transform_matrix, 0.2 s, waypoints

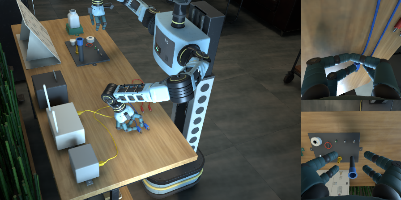R 336 -370 1040, 0 0 -100, 0 100 0, 54, tips 19 -35 118, 19 35 118, -19 35 118, -19 -36 118. L 385 256 846, -40 16 -90, -90 -22 37, 0, tips 19 4 109, 19 -8 109, -19 6 120, -19 38 131. Base. Camera 815 1183 1863, -37 -68 -64, -90 43 7
right matrix: -1.000 0.000 0.000 0.336 0.000 1.000 0.000 -0.370 0.000 0.000 -1.000 1.040; gripper: 0.054; thumb: 0.019 -0.035 0.118; index: 0.019 0.035 0.118; middle: -0.019 0.035 0.118; ring: -0.019 -0.036 0.118
left matrix: 0.136 -0.905 -0.403 0.385 -0.964 -0.215 0.158 0.256 -0.229 0.367 -0.901 0.846; gripper: 0.000; thumb: 0.019 0.004 0.109; index: 0.019 -0.008 0.109; middle: -0.019 0.006 0.120; ring: -0.019 0.038 0.131
base: 0.000 0.000 0.000

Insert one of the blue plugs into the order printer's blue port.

right matrix: -1.000 0.000 0.000 0.336 0.000 1.000 -0.001 -0.370 0.000 -0.001 -1.000 1.040; ring: -0.019 -0.035 0.118
left matrix: 0.137 -0.907 -0.399 0.386 -0.964 -0.215 0.156 0.256 -0.227 0.363 -0.904 0.838; thumb: 0.019 0.003 0.109; index: 0.019 -0.005 0.107
